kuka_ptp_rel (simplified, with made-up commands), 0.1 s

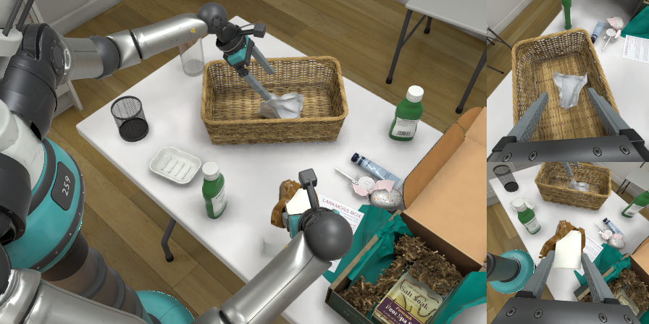R joints 44 12 -41 78 -112 84 -55, 447 61 219, -5 61 -79, 100 8 0, 53. L joints -1 47 18 77 -117 65 -36, 409 496 147, 54 -9 -84, -18 -98 -1, 80. Torso joints 337. Camera 352 -402 1029, -1 59 -80, 100 -4 -4

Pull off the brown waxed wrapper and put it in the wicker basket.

R: PTP_REL {A1 -0.32, A2 -0.45, A3 0.84, A4 0.01, A5 -0.67, A6 0.62, A7 -0.19}
R: GRIP(43.7)
L: PTP_REL {A1 -1.50, A2 1.81, A3 2.27, A4 3.56, A5 0.99, A6 2.66, A7 2.60}
